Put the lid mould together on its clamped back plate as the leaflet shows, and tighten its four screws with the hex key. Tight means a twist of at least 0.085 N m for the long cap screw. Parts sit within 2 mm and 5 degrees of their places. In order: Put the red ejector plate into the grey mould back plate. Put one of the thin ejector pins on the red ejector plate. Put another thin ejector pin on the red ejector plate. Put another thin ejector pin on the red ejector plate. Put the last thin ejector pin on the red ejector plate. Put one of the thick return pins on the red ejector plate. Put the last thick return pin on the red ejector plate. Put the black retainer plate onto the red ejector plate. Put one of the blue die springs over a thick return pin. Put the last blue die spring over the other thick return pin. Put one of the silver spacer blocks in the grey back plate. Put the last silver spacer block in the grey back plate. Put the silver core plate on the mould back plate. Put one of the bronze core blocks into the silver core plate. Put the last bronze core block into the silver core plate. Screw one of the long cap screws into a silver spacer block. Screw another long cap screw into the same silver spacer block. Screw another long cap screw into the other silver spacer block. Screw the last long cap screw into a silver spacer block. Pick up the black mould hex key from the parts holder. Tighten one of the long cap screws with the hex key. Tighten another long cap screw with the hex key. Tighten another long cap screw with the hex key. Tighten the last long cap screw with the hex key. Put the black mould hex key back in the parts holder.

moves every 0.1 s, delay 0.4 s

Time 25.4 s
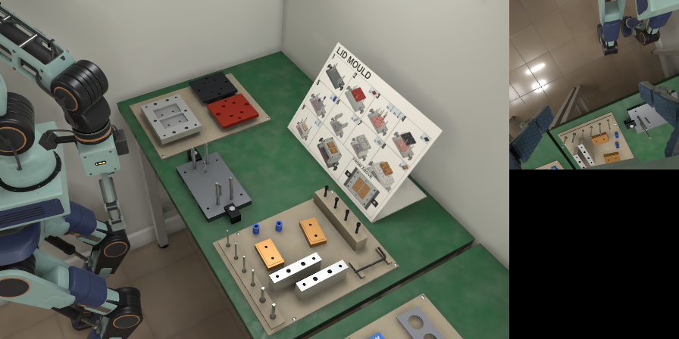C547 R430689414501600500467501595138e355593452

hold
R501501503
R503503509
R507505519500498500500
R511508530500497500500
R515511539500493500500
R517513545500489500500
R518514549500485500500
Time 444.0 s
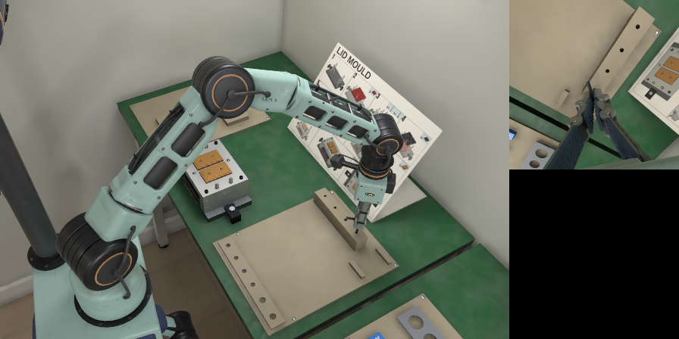C547 R564735438501600501521499598004e486626425

hold
hold
R500500500500500500510
hold
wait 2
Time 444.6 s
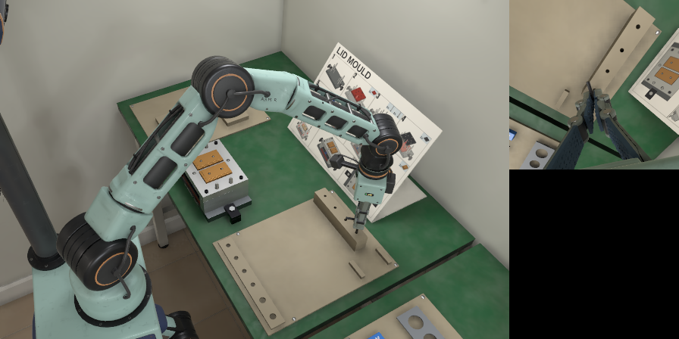C547 R564735438501600501521499598004e485626425

hold
R501497500
R501492500
R501486500
R500481500500500501500
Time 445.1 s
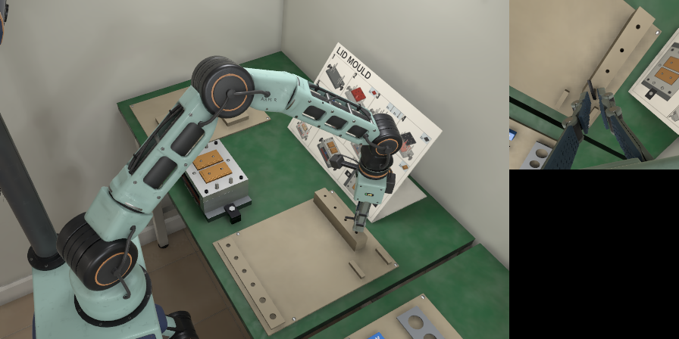C547 R564735438501600501521499598016e485626425

R500483500
R501489500
R500494500500491500500
R500498500500479500500
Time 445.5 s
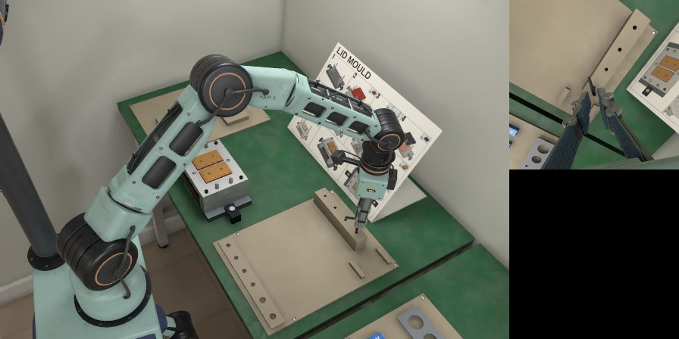C547 R564730438501600501521499598016e485625424

R499499497503466499500
R499499495507455497500
R498499491511452493500
R498500491515453490500
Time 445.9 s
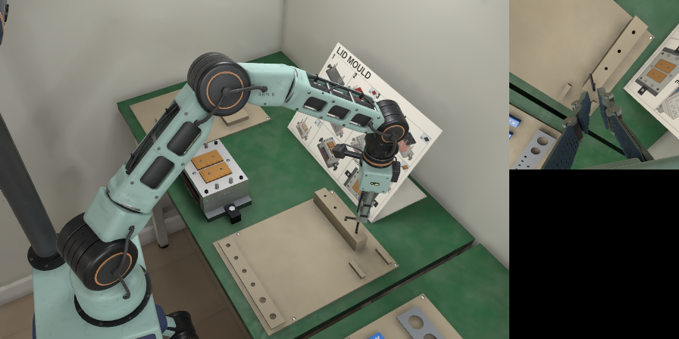C547 R564726438500600501511499599016e484623423

R498500492517455487500e501483456
R498501492517457484500
R497503494516462483500
R498505493518468482500
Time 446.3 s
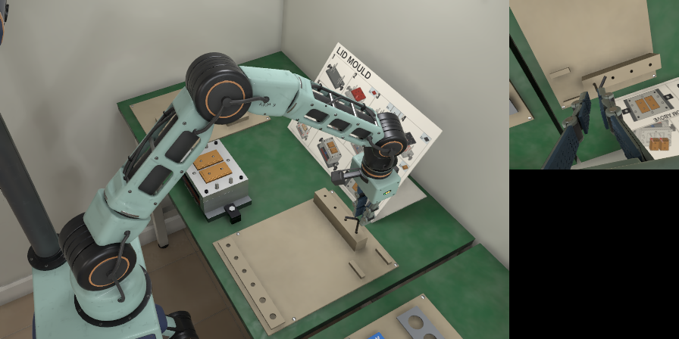C547 R564726436504599514448490585016e485617412

R499506494519477484500
R499508495521488488500
R499509497522496492500
R499509497523499495500
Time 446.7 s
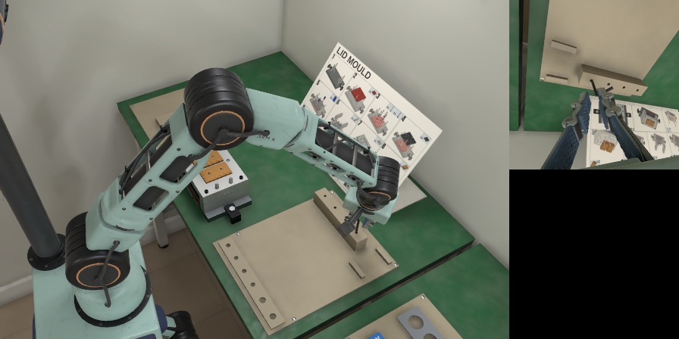C547 R563727433510590542407493536016e486612393

R499509497523500495500
R500509497523500495500e519535455
R500509499523500495500
R500510499523500495500
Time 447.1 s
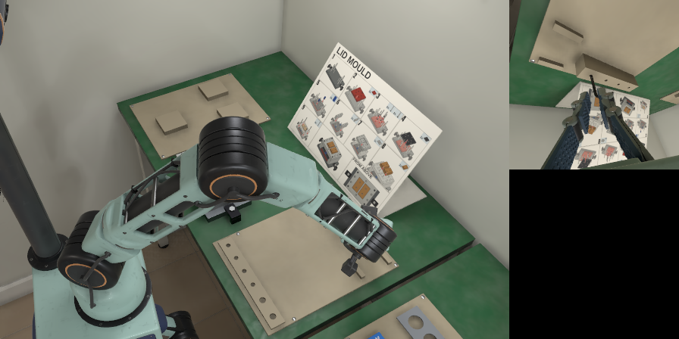C547 R562730431515571569402501520016e492616371

R500510499521500495500
R501509501514500497500
R500509502507500499500
R499505502
